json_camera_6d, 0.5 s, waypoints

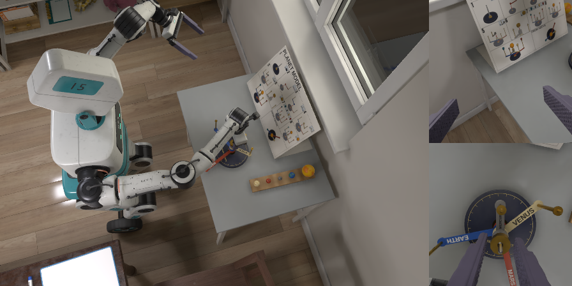R 83 -2 1629, -3 36 93, 32 89 -33, 40. L -76 -436 1639, 70 41 59, -20 90 -39, 128. Base. Camera 1646, 3 -35 -93
{"right": {"position": [0.083, -0.002, 1.629], "rotation": [0.946, -0.293, 0.140, 0.324, 0.886, -0.330], "gripper": 0.040}, "left": {"position": [-0.076, -0.436, 1.639], "rotation": [0.687, -0.152, -0.711, -0.200, 0.901, -0.385], "gripper": 0.128}, "base": [0.000, 0.000, 0.000]}

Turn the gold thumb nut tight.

{"right": {"position": [0.084, -0.002, 1.629], "rotation": [0.804, -0.548, 0.229, 0.594, 0.757, -0.272], "gripper": 0.000}, "left": {"position": [-0.076, -0.436, 1.639], "rotation": [0.687, -0.152, -0.711, -0.200, 0.901, -0.385], "gripper": 0.128}, "base": [0.000, 0.000, 0.000]}
